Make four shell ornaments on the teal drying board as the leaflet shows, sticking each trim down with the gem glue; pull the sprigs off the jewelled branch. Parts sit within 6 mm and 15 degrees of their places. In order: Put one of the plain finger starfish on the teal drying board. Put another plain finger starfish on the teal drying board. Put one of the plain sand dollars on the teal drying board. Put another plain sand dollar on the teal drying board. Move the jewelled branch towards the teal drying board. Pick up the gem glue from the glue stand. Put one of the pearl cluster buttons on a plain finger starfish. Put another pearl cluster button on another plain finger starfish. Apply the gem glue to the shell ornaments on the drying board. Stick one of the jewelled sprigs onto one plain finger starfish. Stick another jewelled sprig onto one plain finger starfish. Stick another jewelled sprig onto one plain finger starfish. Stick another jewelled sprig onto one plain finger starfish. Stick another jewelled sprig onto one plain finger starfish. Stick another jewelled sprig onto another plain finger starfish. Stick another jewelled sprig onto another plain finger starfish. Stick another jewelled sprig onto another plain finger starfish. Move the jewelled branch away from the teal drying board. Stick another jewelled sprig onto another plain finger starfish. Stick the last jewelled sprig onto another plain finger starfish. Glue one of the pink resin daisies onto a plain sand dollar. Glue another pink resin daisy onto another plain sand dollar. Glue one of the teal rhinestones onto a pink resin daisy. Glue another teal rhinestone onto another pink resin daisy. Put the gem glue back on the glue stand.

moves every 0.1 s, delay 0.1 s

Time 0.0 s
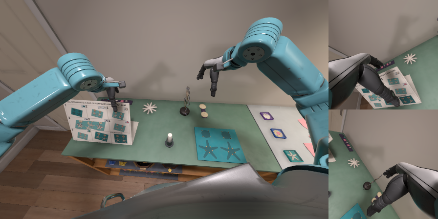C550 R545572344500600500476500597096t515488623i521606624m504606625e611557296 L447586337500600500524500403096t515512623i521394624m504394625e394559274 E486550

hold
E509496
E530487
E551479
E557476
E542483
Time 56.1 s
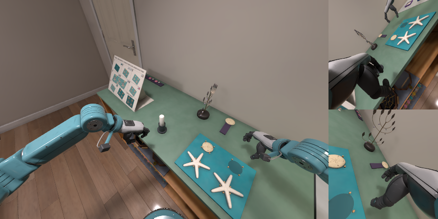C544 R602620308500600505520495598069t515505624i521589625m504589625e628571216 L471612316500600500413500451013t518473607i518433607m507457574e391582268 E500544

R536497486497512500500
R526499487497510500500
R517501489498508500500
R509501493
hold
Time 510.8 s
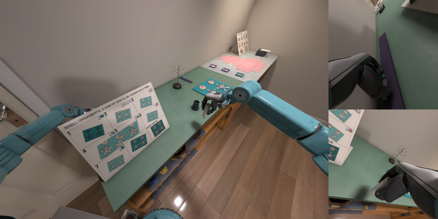C544 R559604356491600502467495594021t515527624i521563625m504563625e606565270 L388641369485598509452500412012t517472607i518434608m506457574e384575276 E510544

Lt501498500i500502501
L501500500t500495500i500505500
hold
L500501500i501505500
Lt500498500i500505500
Li501505500
Lt501498500i501505500
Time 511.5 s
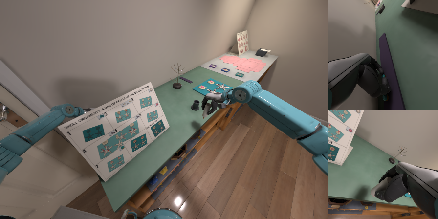C544 R559604356491600502467495594021t515527624i521563625m504563625e606565270 L388641369485598509452500412003t517467607i518441608m506457574e384575276 E510544

Lt500497499i500503500
Lt500500498i500501499
Lt500498498i500503498m500500498
L500502500t501496497i501505497m500500497
Li501504498m500500497
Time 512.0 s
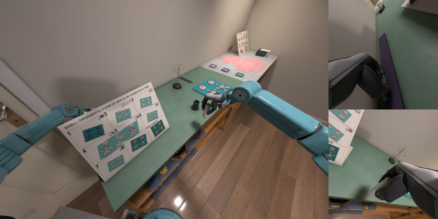C544 R559604356491600502467495594021t515527624i521563625m504563625e606565270 L388641369485598509452500412002t517467606i518443607m507456573e384575276 E510544

Lt500495498i501506498m500500497
Lm500500497
Lm500500497
Lm500500497
hold
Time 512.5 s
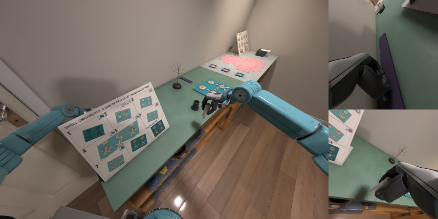C544 R559604356491600502467495594021t515527624i521563625m504563625e606565270 L388641370485598509452501412002t518466606i518443608m507456569e384575277 E510544

Lm500500497
hold
L500500500i501506497m500500497
L500498500
L500495500
L500491500m500499499
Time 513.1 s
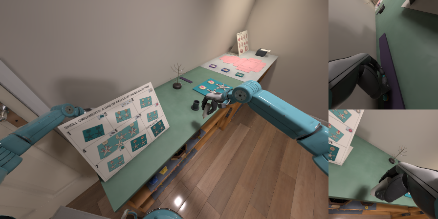C544 R559605356491600502467495594021t515527624i521563625m504563625e607565270 L389641369485598509452500412002t518466606i518443608m507456564e384575276 E510544

L500488500
L501484500
L504479501
L508472501
L510467501499500500500
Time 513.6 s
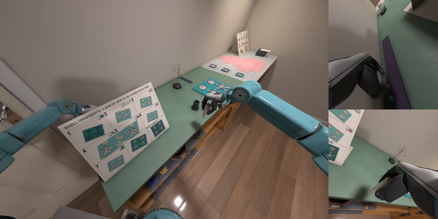C544 R559604356491600502467495594021t515527624i521563625m504563625e607565270 L390632370485598509452500412002t518466606i518443608m507455563e381571275 E510544

L513465502
L515464502
L515464502
L515464502
L516465502
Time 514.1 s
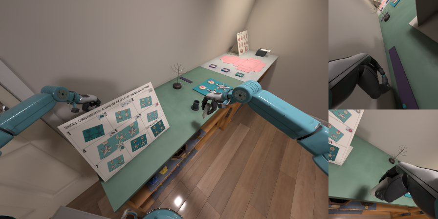C544 R559604356491600502467495594021t515527624i521564625m504563625e606565270 L396615370484598508453500412002t518466606i518443608m507455563e379565276 E510544

L516465502
L515464502
L515464502
L516464502
L516465502
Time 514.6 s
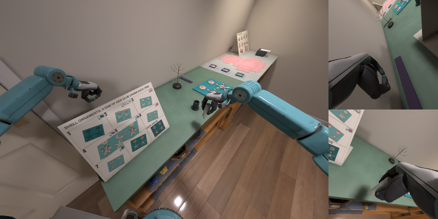C544 R559604356491600502467495594021t515527624i521563625m504563625e607565270 L405595371484598508453500412002t518466606i518443608m507455563e380561280 E510544

L516465502
L516464502
L517465502
L518466501
L519466500
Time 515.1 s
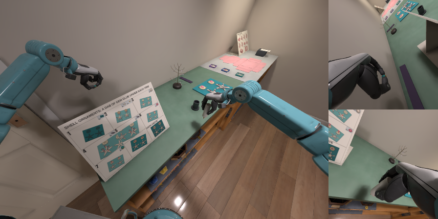C544 R559604356491600502467495594021t515527624i521563625m504563625e606565270 L413576372484598508453500412002t518466606i518443608m507455563e384557287 E510544

L521467500
L522468500
L524470500
L526472499
L529474498
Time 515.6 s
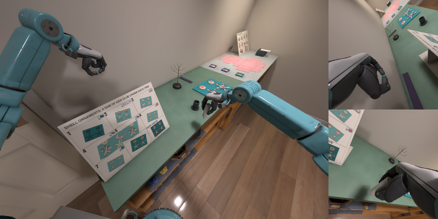C544 R559604356491600502467495594021t515527624i521563625m504563625e606565270 L425558372484598508453500412002t518466606i518443608m507455563e392551297 E510544

L531476496
L532479496e517487513
L534482495t500496498i502507495
L536486494
L537490493
